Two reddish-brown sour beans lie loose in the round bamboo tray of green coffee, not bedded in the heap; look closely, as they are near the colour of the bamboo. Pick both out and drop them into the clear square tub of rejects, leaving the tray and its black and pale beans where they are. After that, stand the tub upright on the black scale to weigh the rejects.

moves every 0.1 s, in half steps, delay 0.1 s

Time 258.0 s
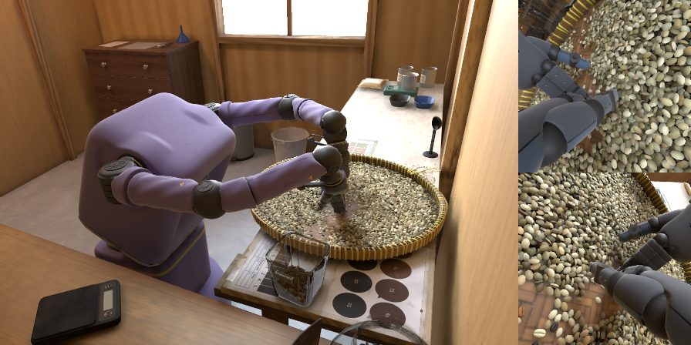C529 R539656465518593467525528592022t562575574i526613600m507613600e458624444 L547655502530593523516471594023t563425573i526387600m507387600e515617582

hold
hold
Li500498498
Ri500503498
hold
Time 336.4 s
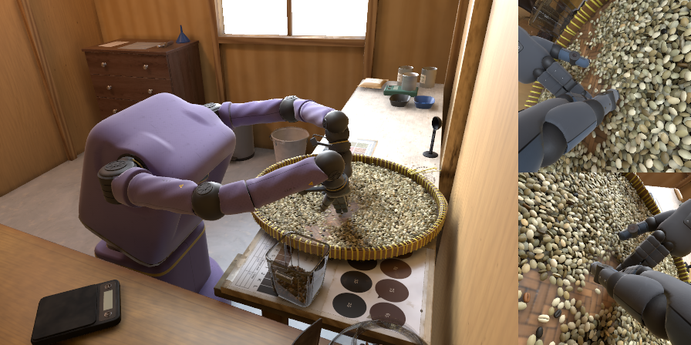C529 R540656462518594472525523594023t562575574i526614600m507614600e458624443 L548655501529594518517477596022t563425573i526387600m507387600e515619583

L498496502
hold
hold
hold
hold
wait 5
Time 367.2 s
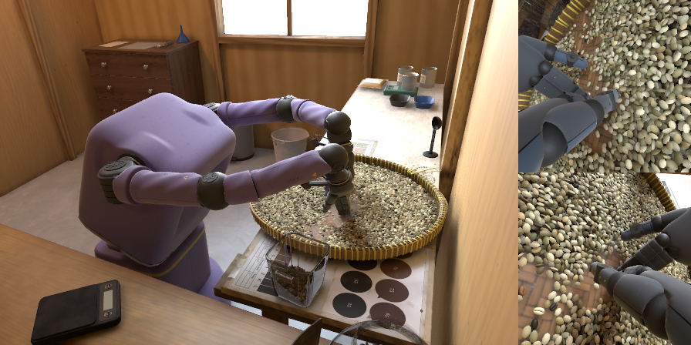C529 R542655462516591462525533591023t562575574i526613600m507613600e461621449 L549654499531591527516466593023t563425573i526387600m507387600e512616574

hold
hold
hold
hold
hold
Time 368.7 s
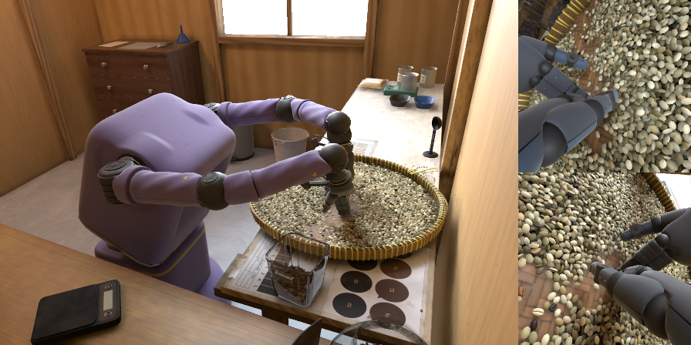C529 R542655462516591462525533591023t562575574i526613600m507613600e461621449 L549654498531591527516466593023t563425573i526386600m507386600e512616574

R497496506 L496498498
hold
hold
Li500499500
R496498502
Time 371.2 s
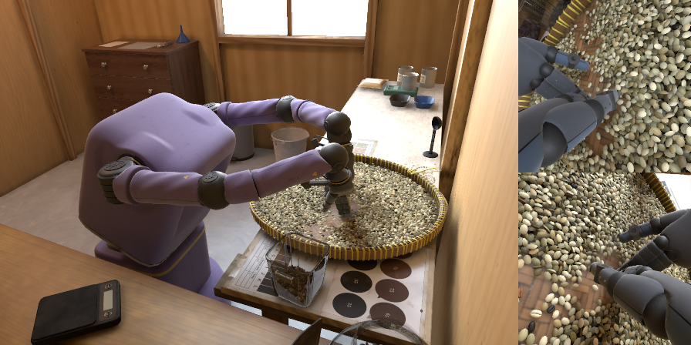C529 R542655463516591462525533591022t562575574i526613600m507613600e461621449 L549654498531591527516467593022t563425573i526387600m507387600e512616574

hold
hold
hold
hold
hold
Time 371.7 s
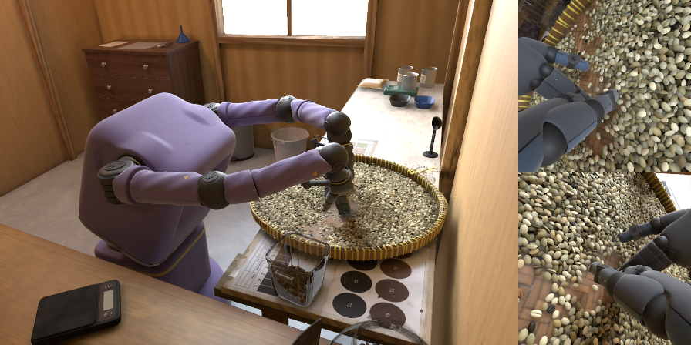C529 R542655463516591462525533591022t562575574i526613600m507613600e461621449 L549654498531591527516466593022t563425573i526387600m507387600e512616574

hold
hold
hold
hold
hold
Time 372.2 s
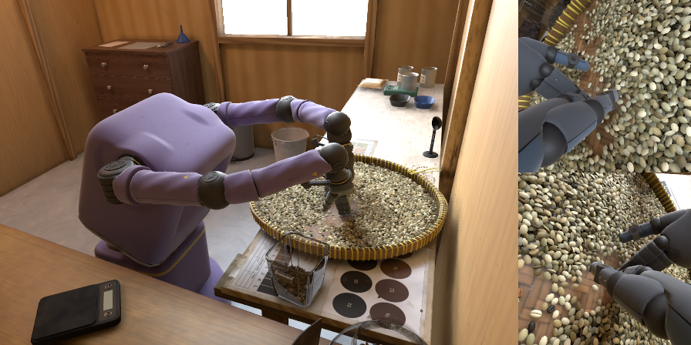C529 R542655463516591462525533591022t562575574i526613600m507613600e461621449 L549654498531591527516466593022t563425573i526387600m507387600e512616574

hold
Ri500504497 Li500497498
hold
hold
hold
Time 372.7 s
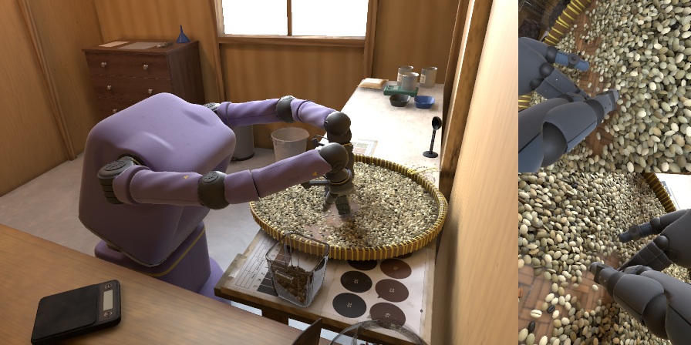C529 R542655463516591462525534591022t562575574i526613600m507613600e461621449 L549654498531591527516466593022t563425573i526387600m507387600e512616574

hold
hold
Li500496497
hold
hold
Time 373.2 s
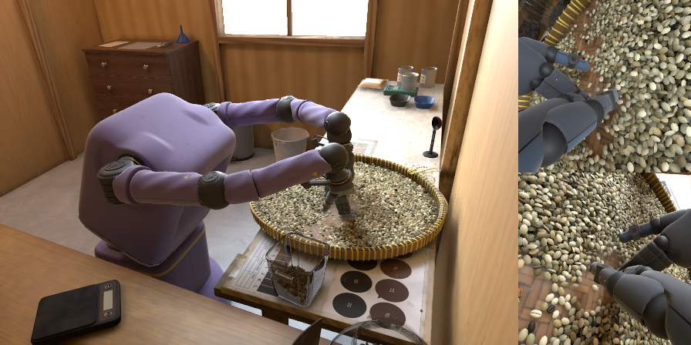C529 R542655463516591462525534591022t562575574i526613600m507613600e461621449 L549654498531591527516466593022t563425573i526387600m507387600e512616574

hold
hold
hold
hold
hold
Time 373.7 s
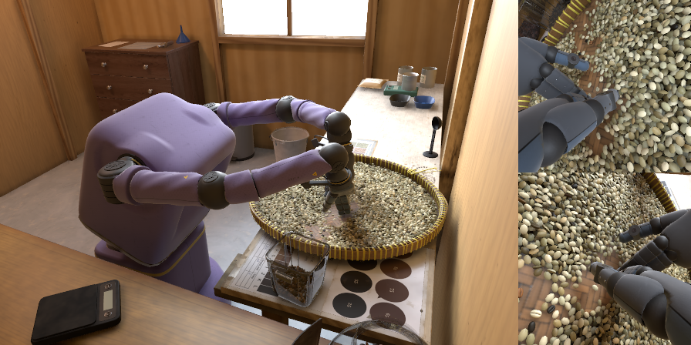C529 R542655463516591462525534591022t562575574i526613600m507613600e461621449 L549654498531591527516466593023t563425573i526387600m507387600e512616574

hold
Ri500504496
hold
hold
Ri500505497
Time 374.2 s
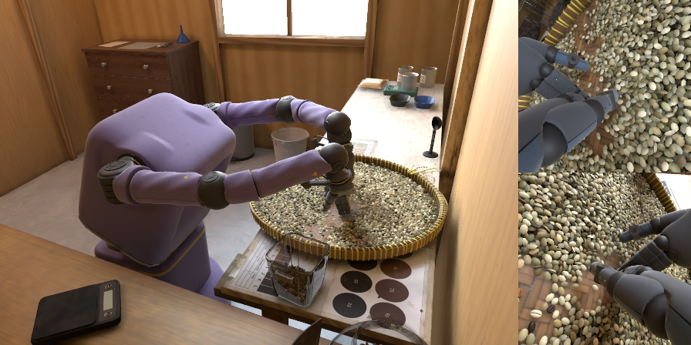C529 R542655463516591462525534591022t562575574i526613600m507613600e461621449 L549654498531591527516466593023t563425573i526387600m507387600e512616574

hold
hold
hold
R496496504 L498496500
R496494504i500504496 L496494500
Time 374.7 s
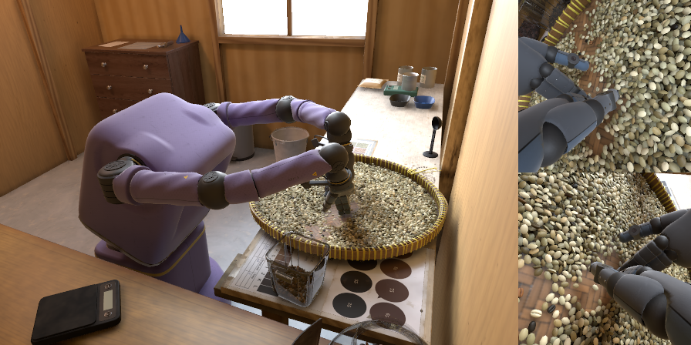C529 R542655462516591462525534591023t562575574i526613600m507613600e461621449 L549654498531591527516466593023t563425573i526387600m507387600e512616574

R496492502 L496494500
L498494502498500500500
R496494502504500498500 L498494502496500500500
R496496502506500497500 L498496502494500501500
R494500499508500497500 L498500504492500501500
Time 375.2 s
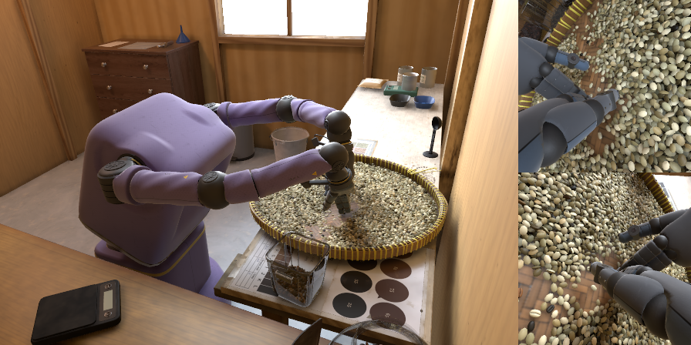C529 R542655462517592463525532591023t562575574i526613600m507613600e461621449 L549653498531591526516468593023t563425573i526387600m507387600e512616574

R494502499508500499500 L498502504492500501500
R496500500508500499500i500505496 L498500504492500503500
R496500500510500497500 L498500504490498503500i500496497
R496500500510500497500 L498502504490498501500
R496502500508500499500 L498502502492500501500
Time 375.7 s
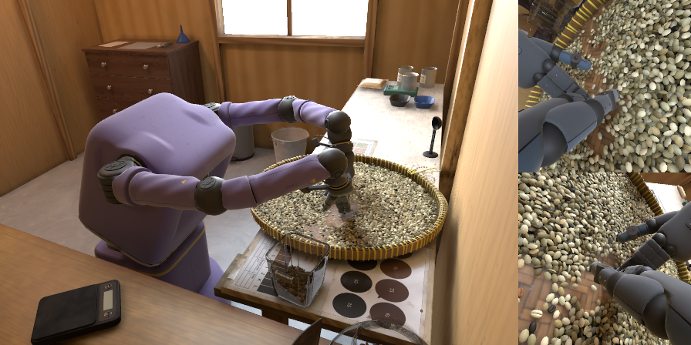C529 R542656462519594471525524594023t562575574i526613600m507613600e460623446 L549654499529594519516476596023t563425573i526387600m507387600e514618579

R494502499510500499500 L498502504492500503500
R494502499510500497500 L498502504490500503500
R496502500510500497500i500505497 L498502502490500501500
R496500502508500499500 L498502502492500501500
R496500502506500499500 L498502502494500501500
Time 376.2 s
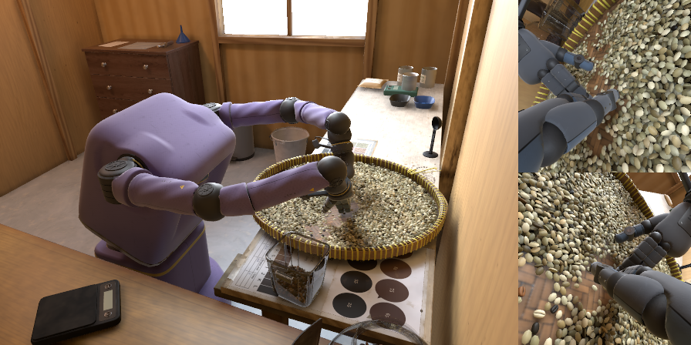C529 R542657461520596479526515595023t562575574i526613600m507613600e458625444 L549656499528596510517485597023t563425573i526387600m507387600e515620584

hold
hold
hold
hold
R496494504 L498496500
R496492504 L496494500
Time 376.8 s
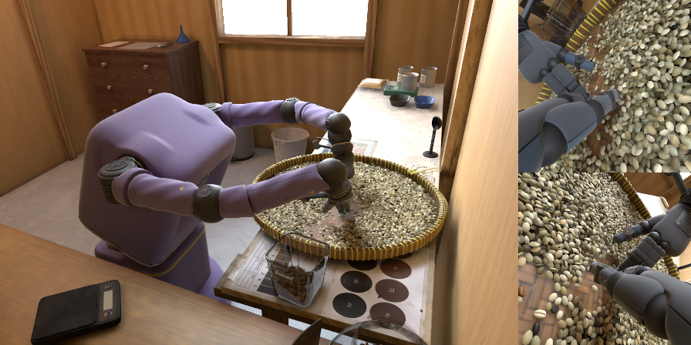C529 R542657461521596481526514596023t562575574i526613600m507613600e458626443 L549656499527596508517487598023t563425573i526387600m507387600e516621585

R496490504i500504496 L496490500
R496488504502502498500 L496488500
R496486504 L496486500
R496484502 L498484500498500500500
R498482502i500505496 L498482500
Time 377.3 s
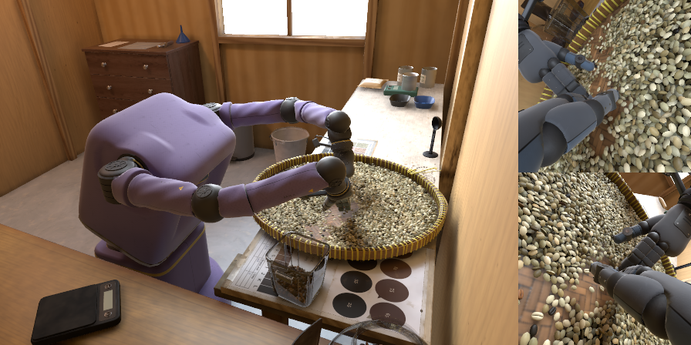C529 R542655461521596481526513596022t562575574i526613600m507613600e458625442 L549654499527596508517487598023t563425573i526387600m507387600e516621585

R498482504 L498482500
R496480504i500505496 L496480500
R496480504502500500500 L496480500
R496482504 L496482500
R496484504 L498484500
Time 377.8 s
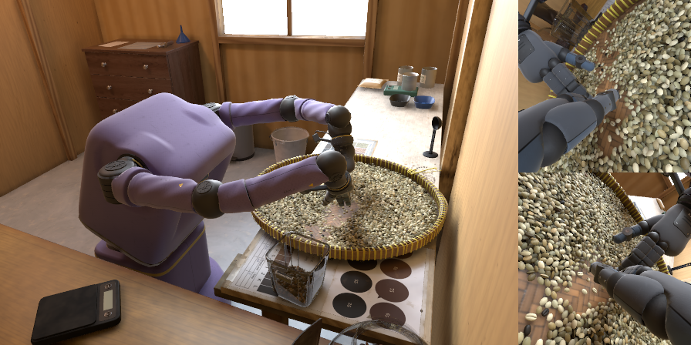C529 R542651461521596482526512596022t562575574i526613600m507613600e458623444 L549650499527596507517488598023t563425573i526387600m507387600e515619585

R496484504 L498484500498500500500
R496484504 L498484500
R496486504 L496486502
R496490504 L496490500
R496492504 L498492500
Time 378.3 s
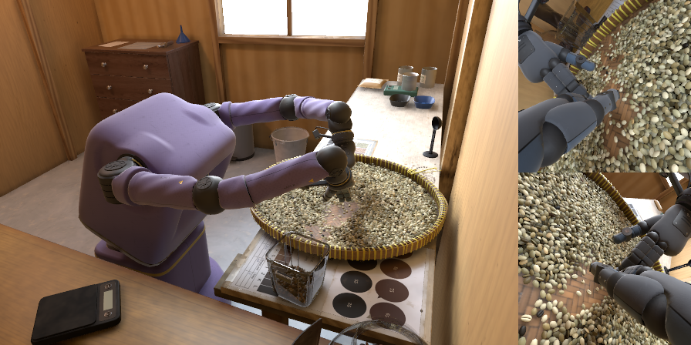C529 R542648461521596482526512596023t562575574i526613600m507613600e459621445 L549647499527596506517489598023t563425573i526387600m507387600e515618585

Ri500506496
hold
hold
hold
R496496502 L496496498
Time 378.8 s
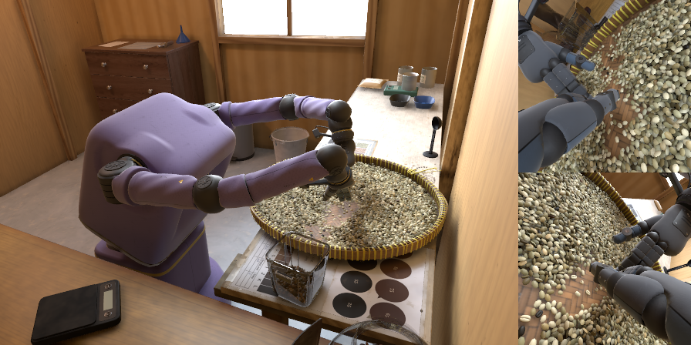C529 R542648461521596482526512596023t562575574i526613600m507613600e459621445 L549646499527596507517489598023t563425573i526387600m507387600e515618584

R492494497 L492496495
R489492493 L491494491498498500500e497494488
R487488491498500498500 L487492485
R485486487496500498500 L486490483496500500500
R484484482 L484488478494500497500
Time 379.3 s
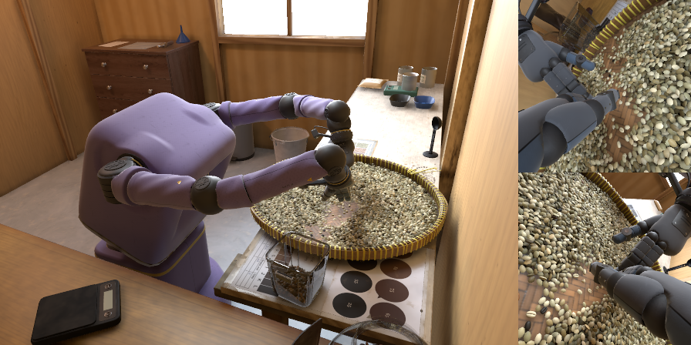C529 R541646459521596482526513596023t562575574i526613600m507613600e458620443 L548646497527596506516489598023t563425573i526387600m507387600e515616584

R482484480496500500500i500505495 L482488476
R480482480 L482488476496500500500
R480482480496500498500 L482488476494498499500
R482484482496498498500 L482488478
R482484480496498500500i500505496e495490493 L482488476496500498500i500495496
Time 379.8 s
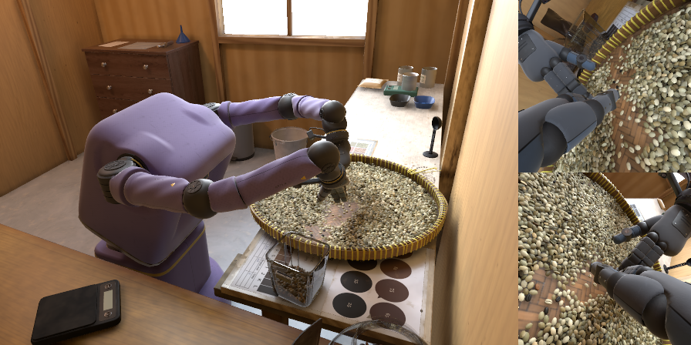C529 R537643453523595478527515595023t562575574i526613599m507613599e454620438 L544644491527596502516494599023t563425573i526387600m507387600e514616581

R482484480496500500500e491488491 L482488478494500497500
R483486484 L484488480
R487488489498500500500 L487490485496498500500
R491490493 L491492489
R492492499498500500500 L493494493
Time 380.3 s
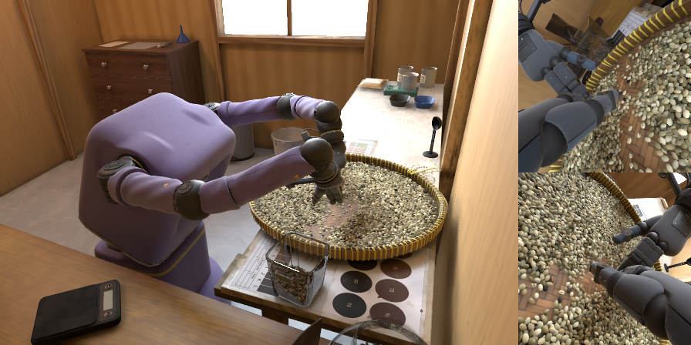C529 R533640447523594476526518595023t562575574i526614599m507614599e451617434 L541642485528596499515497599022t563425573i526387600m507387600e513615578

R494496501
hold
Ri500505496
hold
hold
R496496502 L496494498498500500500
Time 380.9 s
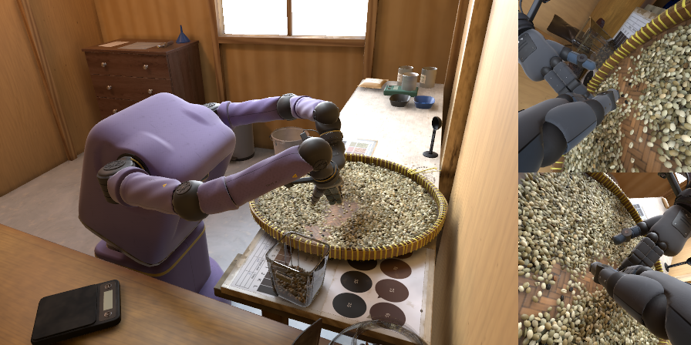C529 R533639447523594475527518595023t562575574i526613600m507613600e450617433 L540641485528596498515497599022t563425573i526387600m507387600e513615577

R494494499 L494494495
R492492495498498498500 L491492491i500494496
R491490491 L487492489496500498500
R487488487496500500500 L485490485
R485486485496500500500 L484490480496498500500
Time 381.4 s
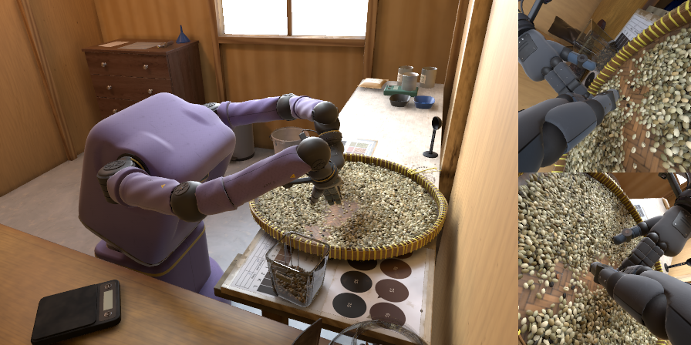C529 R532638445524594475526519595023t562575574i526613600m507613600e449617432 L539641483529596497515499599023t563425573i526387600m507387600e513615577

R484486482496500498500 L480488478494498499500
R482486482496500498500 L480488478
R483486484496500500500 L482488478496500500500
R484486482496500500500 L482488478494500497500e494494483
R483486484496500500500 L482490480494500497500
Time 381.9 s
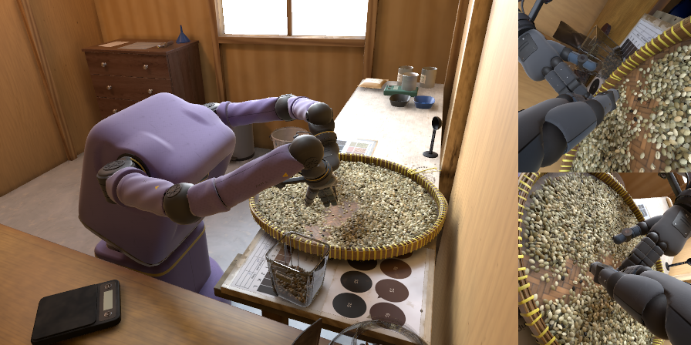C529 R528635439525592471526522594023t562575574i526613600m507613600e446616429 L535639477529595494514502599022t563425573i526387600m507387600e511614573

R483486484496500500500 L482488480494500499500
R485488487 L484488482
R487490489498500498500i500505497 L485490485496498500500
R491492493 L489492489i500494495
R494494499498500500500 L493494493498500498500
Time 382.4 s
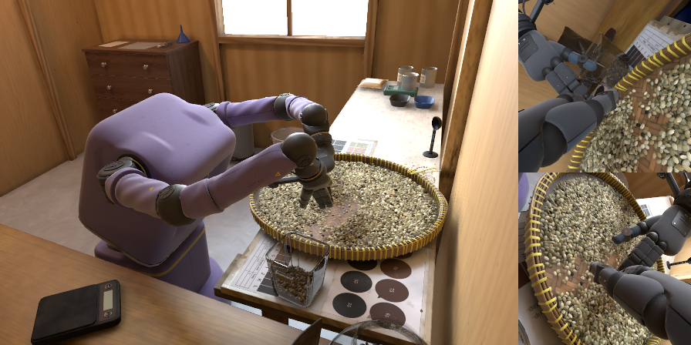C529 R525632434526591469526524594023t562575574i526613600m507613600e443615426 L531637472530595491513506599022t563425573i526387600m507387600e510612570

hold
R498498504
hold
hold
R498496504i500505496 L496494500
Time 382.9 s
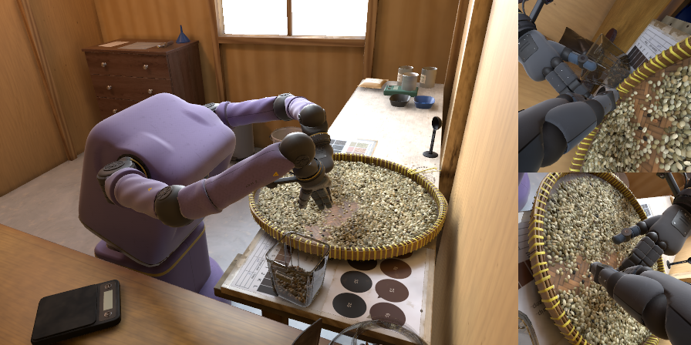C529 R524632433527591469526524593023t562575574i526613600m507613600e443615425 L530637471531595490513506599022t563425573i526387600m507387600e510612570

R496496502498500500500 L494494497498500500500
R492494497 L491494493
R489492493498500500500 L487492489496500500500i500493495
R487488489496500500500i500506496 L485490485
R485488485496500500500 L482490480496498500500
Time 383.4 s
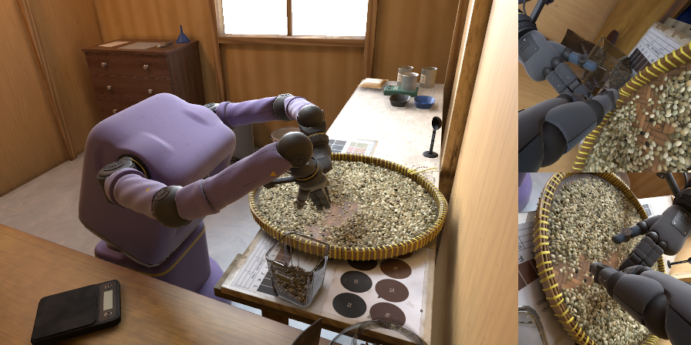C529 R523631431527591468526526593022t562575574i526613600m507613600e442615424 L529637469531594489513507599023t563425573i526387600m507387600e509612569

R486488483496500500500i500506495e490492497 L480490478494498499500
R485490485496500498500 L482490480494500497500
R483488484496500498500 L482490480494500497500
R483490484496500500500 L482490478
R485490485496500500500 L482490478496500500500
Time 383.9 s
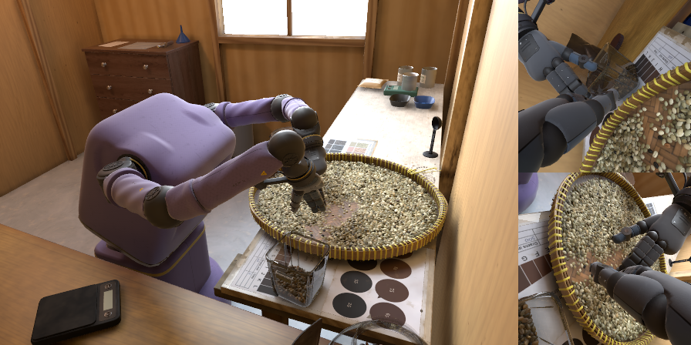C529 R519628426528589465526528592023t562575574i526613600m507613600e438613422 L525635463532594486512511599023t563425573i526386600m507386600e508612565

R485490485 L482492478494500499500i500494495
R483490484496498500500 L482492478494500499500
R485490485 L482492480494498497500
R487492487496500500500 L484492482
R489494491 L487494487496500500500e491500485
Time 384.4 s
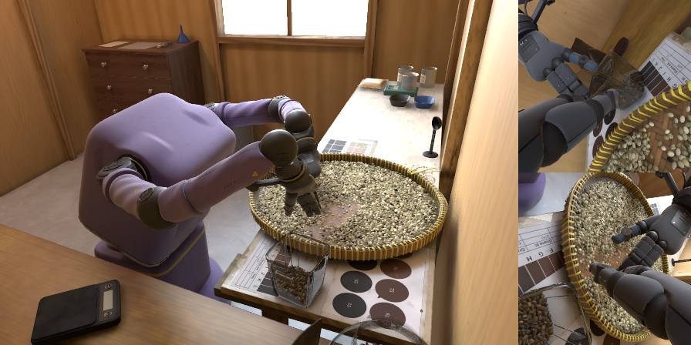C529 R515626420529588462525531592023t562575574i526613600m507613600e435613420 L521635458533593483511515598022t563425573i526387600m507387600e505611561

R492494495498500498500 L491494491i500493495e493498489
R494494499 L494494495
L494494497498500500500
R498498504 Li500493495
R500498504i500506495
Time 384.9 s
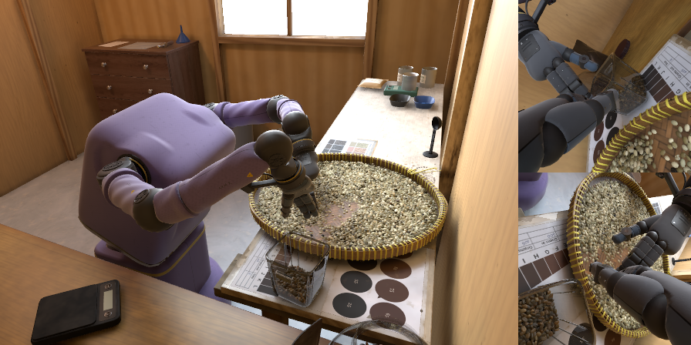C529 R514626418530587461526532591023t562575574i526613600m507613600e433613418 L519634456533593481511516598022t563425573i526387600m507387600e504610560

hold
Li500493494
hold
R498498504 L496494500
R496496502 L494494497498500500500
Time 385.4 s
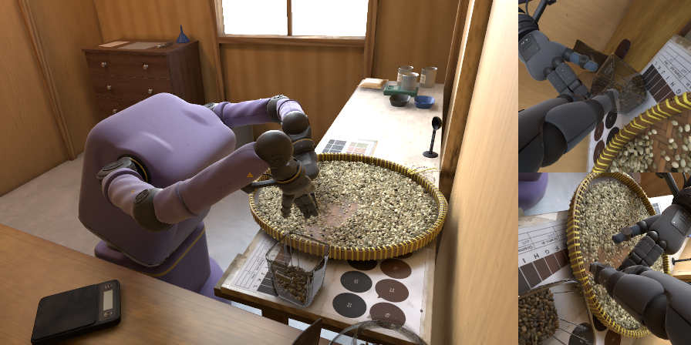C529 R514626418530587462526531591023t562575574i526613600m507613600e433613419 L519634456533593481511516598022t563425573i526387600m507387600e504610559

R494496497498500500500 L493494493
R493496493496500500500 L489496489496500498500
R489494489 L486496483494500497500
R487494485496500500500 L484496480494498499500
R486494483 L482496478
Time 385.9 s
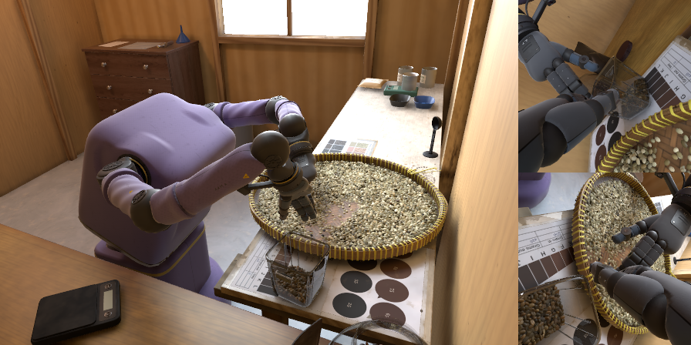C529 R512625415530587460526533591023t562575574i526613600m507613600e432613418 L517634452534592479511518598022t563425573i526387600m507387600e503611558

R486496483496500500500 L482496478496500500500
R486496483496500498500 L482498478494500497500
R485496485496500498500 L484498478494500497500i500492494
R485496485496498500500 L484498478494500499500
R486496483496498500500 L484498476494498499500
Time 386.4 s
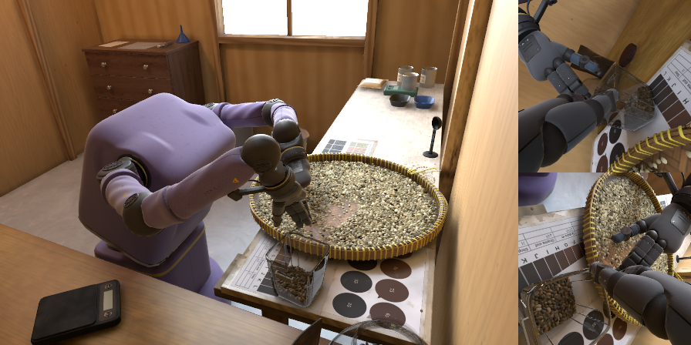C529 R509625409532585458526535590022t562575574i526613600m507613600e429613416 L514635446535591476510521597023t563425573i526387600m507387600e500611553

R488496483496500500500 L484498476
R485498485496500500500i500507495 L484498478496498498500
R487496487496500500500 L486498481494500497500
R491496489 L487496485
R492498495498500500500 L491496489496498500500
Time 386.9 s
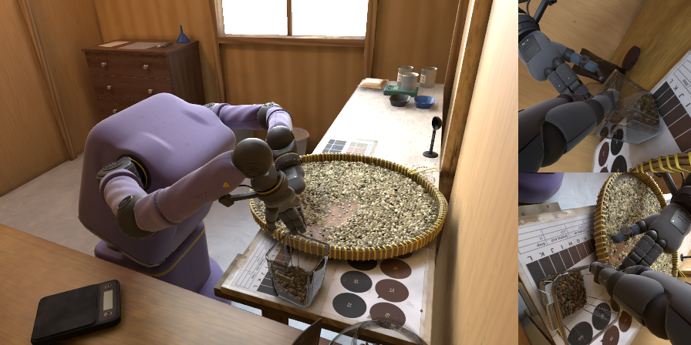C529 R505624403532583455526538589023t562575574i526613600m507613600e426613414 L510636440536590474510525596023t563425573i526387600m507387600e496613548

R494498499 L493496493
L494494497498500500500
hold
hold
R498498502
